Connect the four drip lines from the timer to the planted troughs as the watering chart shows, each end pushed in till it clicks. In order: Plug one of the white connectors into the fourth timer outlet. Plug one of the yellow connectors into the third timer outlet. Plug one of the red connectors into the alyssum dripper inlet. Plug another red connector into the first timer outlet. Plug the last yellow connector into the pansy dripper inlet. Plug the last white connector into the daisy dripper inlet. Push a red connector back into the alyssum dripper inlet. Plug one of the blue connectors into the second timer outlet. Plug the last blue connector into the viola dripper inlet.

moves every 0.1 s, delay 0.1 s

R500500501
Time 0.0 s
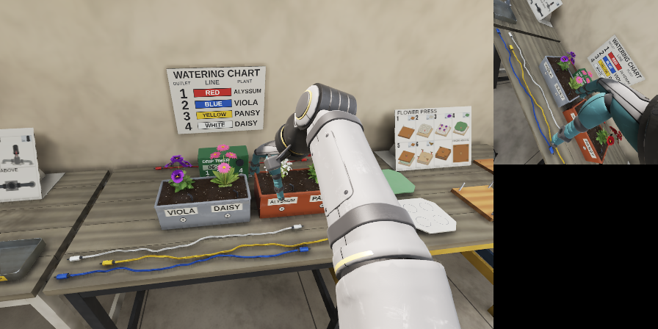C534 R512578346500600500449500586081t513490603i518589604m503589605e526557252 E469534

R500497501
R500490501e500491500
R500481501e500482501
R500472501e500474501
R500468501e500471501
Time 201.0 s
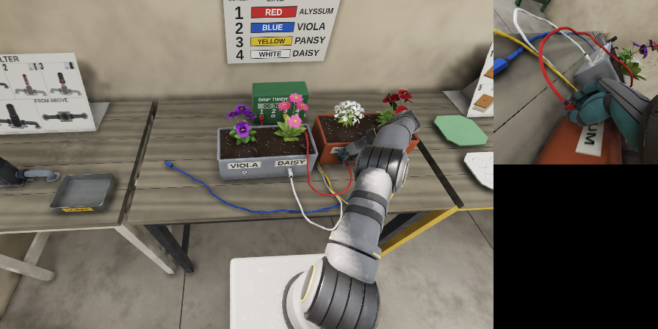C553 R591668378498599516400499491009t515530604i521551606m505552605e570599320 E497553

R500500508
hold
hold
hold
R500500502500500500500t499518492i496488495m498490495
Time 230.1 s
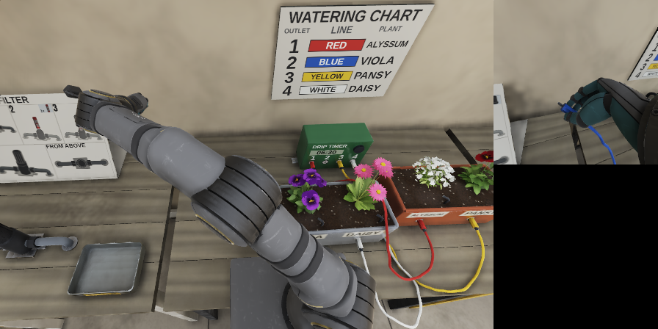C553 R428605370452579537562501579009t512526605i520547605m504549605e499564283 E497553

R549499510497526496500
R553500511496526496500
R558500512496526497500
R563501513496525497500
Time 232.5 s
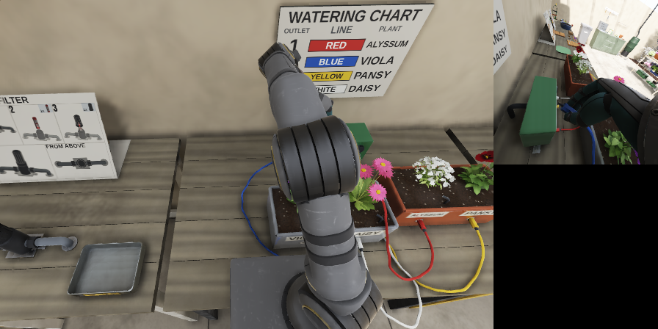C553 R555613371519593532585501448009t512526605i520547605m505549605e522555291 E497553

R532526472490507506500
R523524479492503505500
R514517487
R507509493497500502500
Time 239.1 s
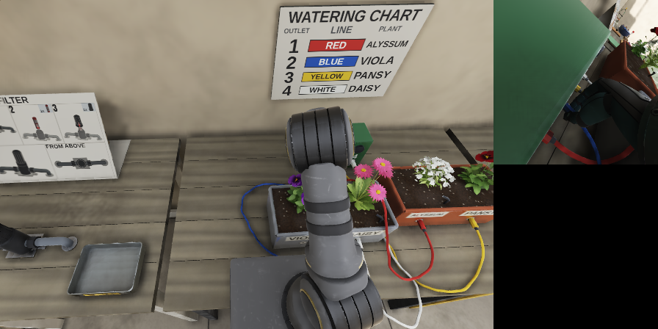C553 R573668368489599513599510505009t513527605i514549605m504547605e528564307 E497553

hold
hold
hold
hold
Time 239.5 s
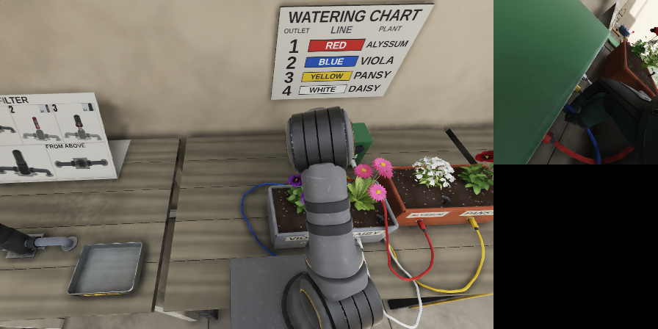C553 R573668368489599513599510505009t510526604i514548605m504548605e528564307 E497553

hold
hold
hold
hold
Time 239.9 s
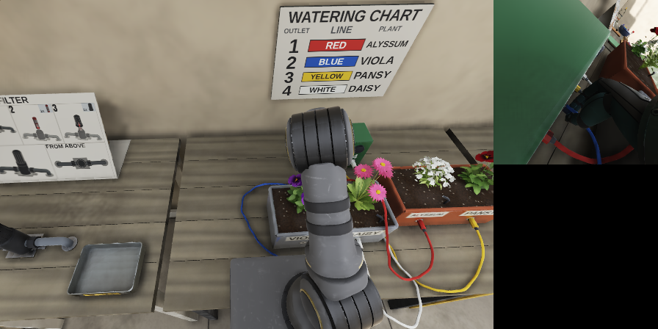C553 R573668368489599513599510505009t509526604i514548605m504548605e528564307 E497553

hold
hold
hold
hold
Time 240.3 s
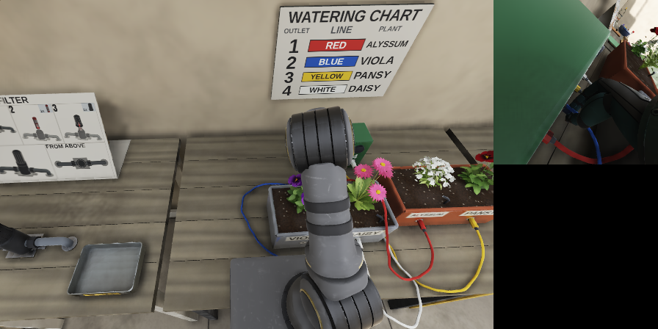C553 R573668368489599513599510505009t509526604i514548605m504548605e528564307 E497553

hold
Rt501523491i503484493m500493497
hold
Ri501486494m500492496
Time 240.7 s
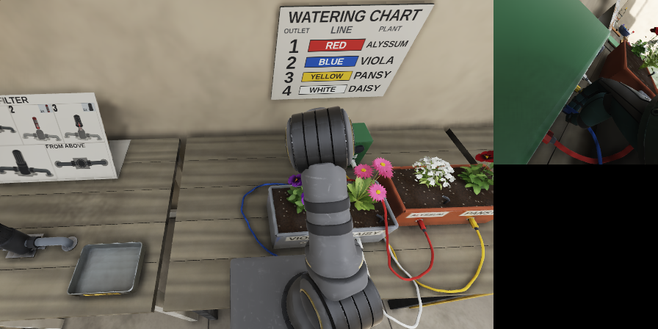C553 R573668368489599513599510505007t507527604i521544604m505550606e528564307 E497553

Rt504523492i497494498m500490495
Rt507522492i498500500m500488494
Rt508521492i498498499
Rt508520493i498494497m499486493
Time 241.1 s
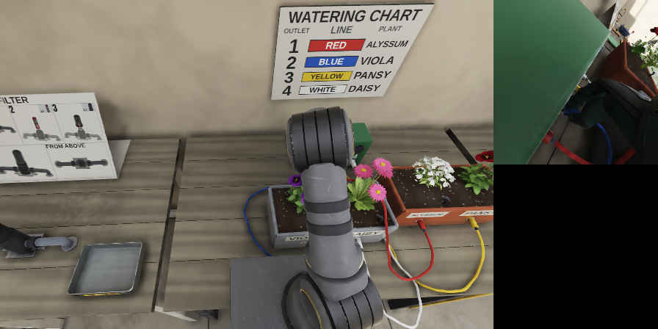C553 R573668368489599513599510505006t507529603i520545604m506551606e528564307 E497553

hold
Rt506519493i498491496
hold
hold
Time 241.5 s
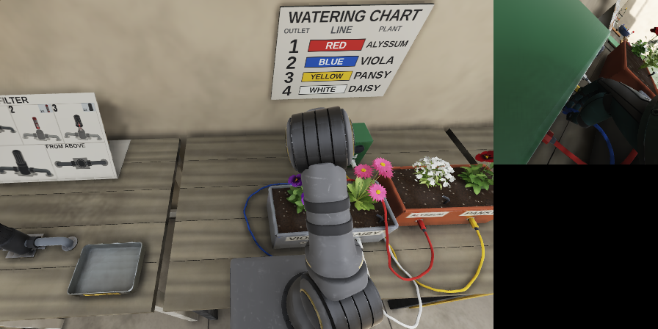C553 R573668368489599513599510505006t509529604i521545604m504551606e528564307 E497553

hold
hold
Rt505520492i497492497
hold
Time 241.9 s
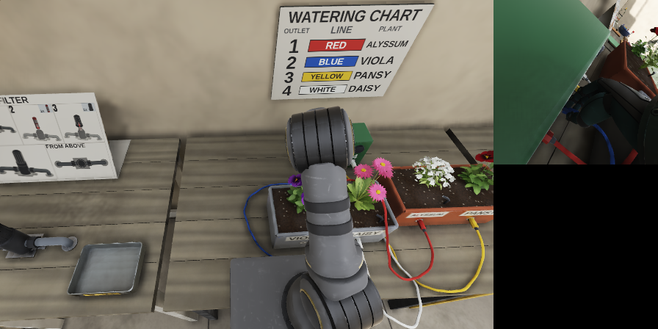C553 R573668368489599513599510505006t509529604i521545604m504550606e528564307 E497553

hold
hold
R500500500502503500500
R500500501504507500500t506520492i497491496
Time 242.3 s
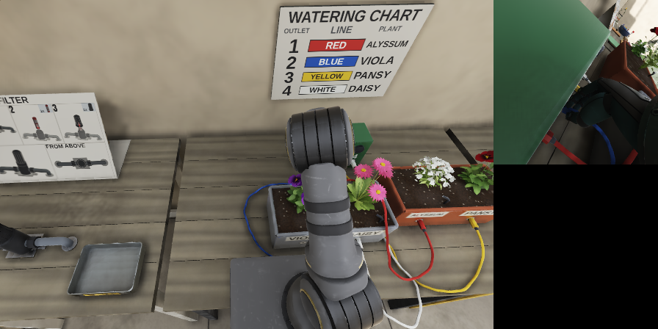C553 R573668368489599513599510504006t510529604i521545605m504550606e528564307 E497553

R500499502507512500500
R500499502508514500500
R500499502508515500500t505521491i497491496m500487493
R500499502507513500500t502514493m500496498
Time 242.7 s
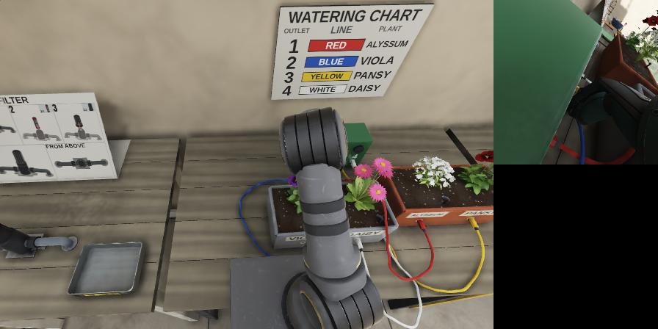C553 R573667369492597523599510490000t513538601i519543604m504541601e525565307 E497553

R501499503505509500500t500493503i501502502m501505504
Rt500496504i501499502m501502504
Rm501500503
Rt500502501
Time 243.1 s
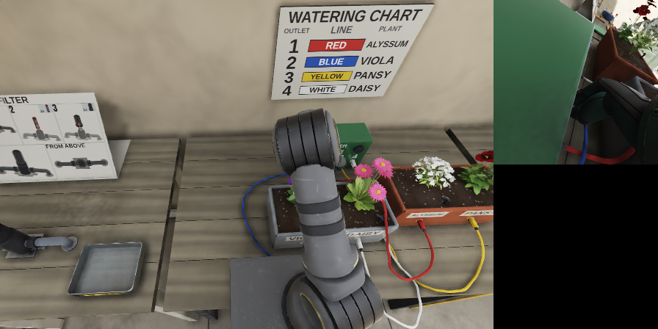C553 R573667369494596527598511484000t513534605i520543606m505543605e524566307 E497553

R500500500t501507497i499495498m500496498
Rt501514494i498493497m499493496
Rt502522490i496489495m499489494
Rt503523489i496489495m499489494
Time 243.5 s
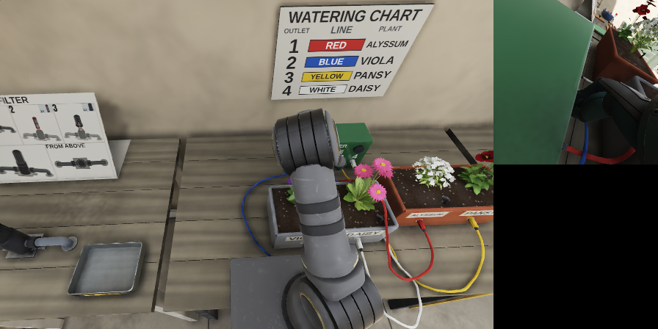C553 R573667369494596527598511484000t512538603i519542605m504540604e523566307 E497553

Ri497488495
Rt504520490i500487494
Ri500486494
hold
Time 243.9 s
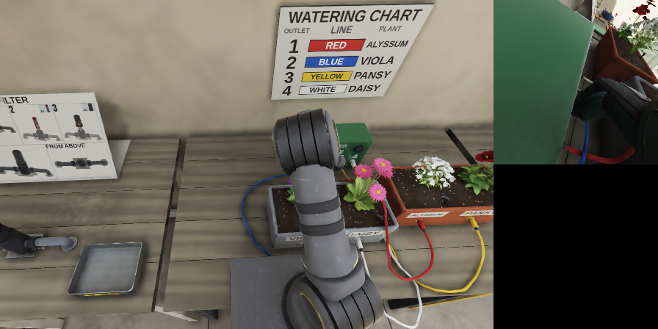C553 R573667369494596527598511484000t512540603i519541605m504540604e523566307 E497553

hold
hold
hold
hold
